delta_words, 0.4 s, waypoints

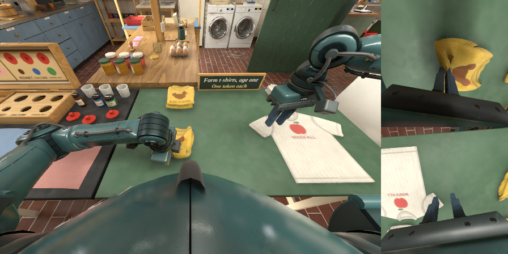R 267 296 272, -1 100 1, -98 -1 -18, 28. L -74 420 229, 3 97 25, 15 -26 95, 5. Base. Head 0 50. Camera 456, 0 77 64, 100 0 0

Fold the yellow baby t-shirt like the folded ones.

R right 0 L down 2 near 3 cw 2 open 21 B500500500
